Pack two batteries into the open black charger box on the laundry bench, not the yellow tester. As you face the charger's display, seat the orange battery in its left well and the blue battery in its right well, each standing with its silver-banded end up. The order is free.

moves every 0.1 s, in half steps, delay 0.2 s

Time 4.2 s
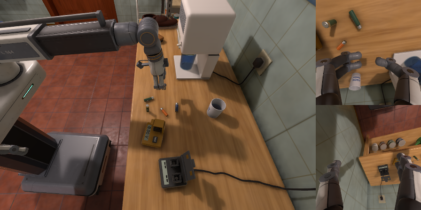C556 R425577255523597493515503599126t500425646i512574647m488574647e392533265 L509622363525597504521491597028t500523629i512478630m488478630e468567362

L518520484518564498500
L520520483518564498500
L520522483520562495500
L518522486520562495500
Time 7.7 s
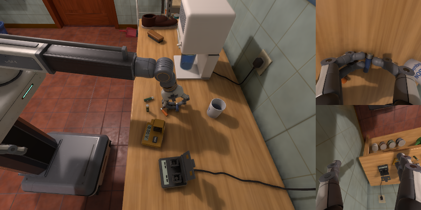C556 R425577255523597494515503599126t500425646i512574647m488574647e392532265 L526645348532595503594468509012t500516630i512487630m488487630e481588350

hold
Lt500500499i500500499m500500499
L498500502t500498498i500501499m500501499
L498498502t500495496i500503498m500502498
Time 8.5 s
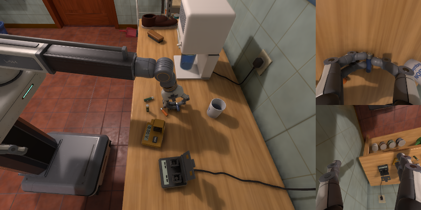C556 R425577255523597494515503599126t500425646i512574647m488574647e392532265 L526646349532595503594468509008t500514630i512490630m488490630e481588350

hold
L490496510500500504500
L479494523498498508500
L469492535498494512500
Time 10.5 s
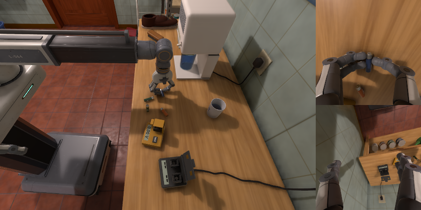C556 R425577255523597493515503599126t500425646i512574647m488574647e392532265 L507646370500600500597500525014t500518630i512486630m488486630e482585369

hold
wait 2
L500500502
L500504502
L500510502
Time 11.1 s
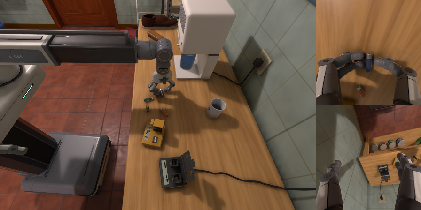C556 R425577255523597493515503599126t500425646i512574647m488574647e392532265 L507646370500600500597500525021t500520630i512482630m488482630e482585369

L500510502t500499500
hold
L498502500
Lt500496500i500504500m500504500
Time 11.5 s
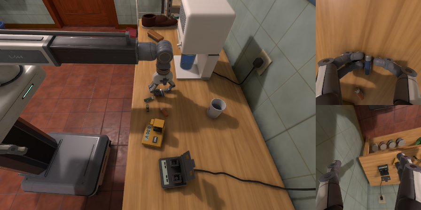C556 R425576255523597494515503599126t500425646i512574647m488574647e392532265 L508647370501600500597499525020t500519629i512482630m488482630e482587369

Lt500495500m500505500
Li500505500
Lt500497500i500504500m500504500
Lt500502501i500504501m500504501
Lt500501500i500499500m500501500
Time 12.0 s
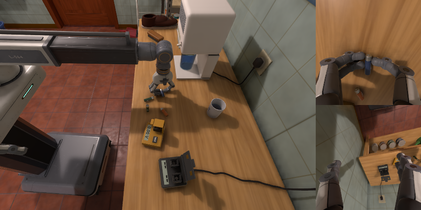C556 R425577255523597494515503599126t500425646i512574647m488574647e392532265 L508647370501600500597499525012t500515629i512485630m488486630e482587369

Lt500499499i500501499m500501499
Lt500496497i500502498m500502498
hold
Lt500496498i500503499m500503499
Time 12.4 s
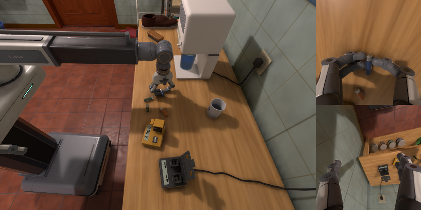C556 R425577255523597494515503599126t500425646i512574647m488574647e392532265 L508647370501600500597500525011t500515629i512487630m488487630e482587369

Lt500496499
hold
hold
L498480500500500498500i500503499
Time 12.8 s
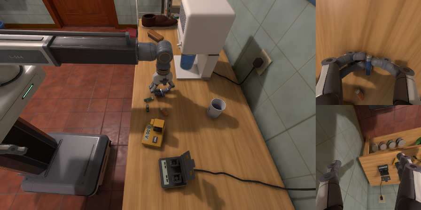C556 R425576255523597494515503599126t500425646i512574647m488574647e392532265 L508648370500600500597500525010t500514628i512487629m488487629e482587369

L498456500504500492500m500504499
L498424494514504484500
L498404484523510475500
L499398468533516469500
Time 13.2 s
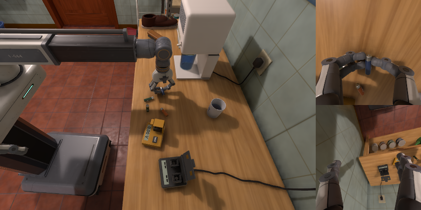C556 R425577255523597493515503599126t500425646i512574647m488574647e392532265 L508642370504600502597496524009t500514628i512487630m488487630e481584369

L501406454543520465500
L502420434545524467500t500496498i500504499
L504436418545526469500
L508454408545530471500
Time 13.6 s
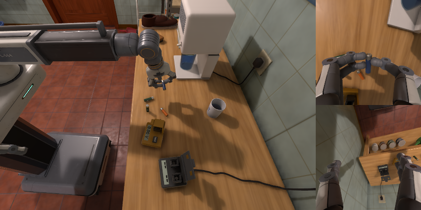C556 R425576255523597493515503599126t500425646i512574647m488574647e392532265 L509622363527593525595470508008t500514628i512488629m488488630e469570354

L507470400545532473500m500504499
R498498500 L509482396545534475500
L509492396545536475500
L509500396545536477500
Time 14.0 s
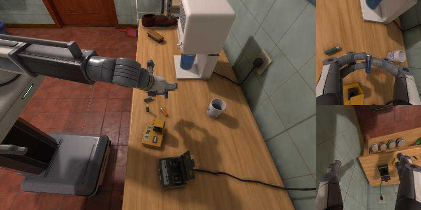C556 R425577255523597493515503599126t500425646i512574647m488574647e392532265 L511613341555571545584454471008t500514629i512489630m488489630e454573322

L507502396545536477500
L509502396545536477500
L509502398545536477500
L511502398543538477500
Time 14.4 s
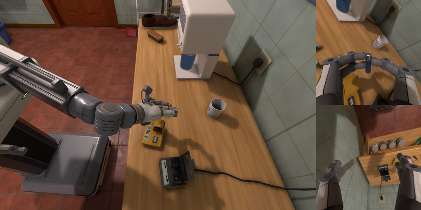C556 R425577255523597493515503599126t500425646i512574647m488574647e392532265 L514613319576544547564457436008t500514629i512489630m488489630e445586302

L509502398543538479500
L509504398543538479500
L511508396543538479500
L511516398542536481500
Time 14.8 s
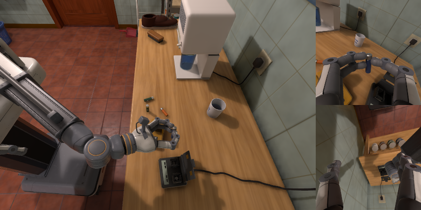C556 R425577255523597494515503599126t500425646i512574647m488574647e392532265 L517613299591521537542471414008t500514629i512489630m488489630e441597293

L511522402540534485500
L510528414528526489500
L508530432516516496500
L505522452508508500500
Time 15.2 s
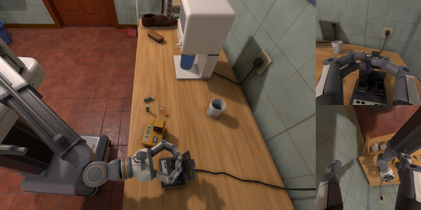C556 R425577254523597494515503599126t500425646i512574647m488574647e392532265 L520617277599501516516496401008t500514629i512489630m488489630e439610284

L501514470502506502500
L500512488
L500512498
L500510500
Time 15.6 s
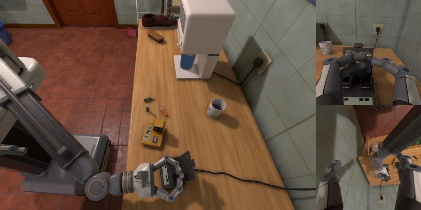C556 R425577254523597494515503599126t500425646i512574647m488574647e392532265 L521622268599500510510500401008t500514629i512489630m488489630e441616277

L498508500
L498504502
hold
hold
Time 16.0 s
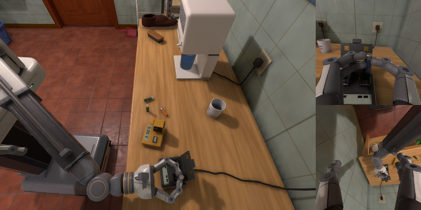C556 R425577254523597494515503599126t500425646i512574647m488574647e392532265 L521625267599501510510500401008t500514629i512489630m488489630e441619277

L498498502
hold
L498500502
hold
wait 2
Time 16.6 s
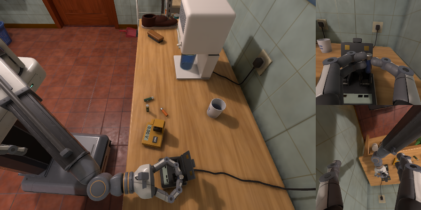C556 R425577254523597494515503599126t500425646i512574647m488574647e392532265 L521625267599501510510500401008t500514629i512489630m488489630e441619277

L494498506502500500500
L488500510
L490500510t500495498i500503499m500504497
hold
L498498502
